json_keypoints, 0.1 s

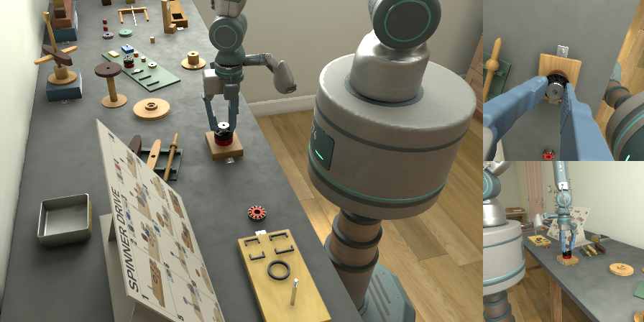R 365 -101 70, 0 0 -100, -100 1 0, 27. Base. Camera 501 797 704, -14 -76 -64, -99 17 2
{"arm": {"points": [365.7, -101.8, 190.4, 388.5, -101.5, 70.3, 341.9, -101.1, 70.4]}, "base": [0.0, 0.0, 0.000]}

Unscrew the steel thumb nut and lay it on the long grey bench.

{"arm": {"points": [367.6, -109.4, 192.2, 375.5, -104.2, 72.1, 358.0, -113.9, 72.2]}}
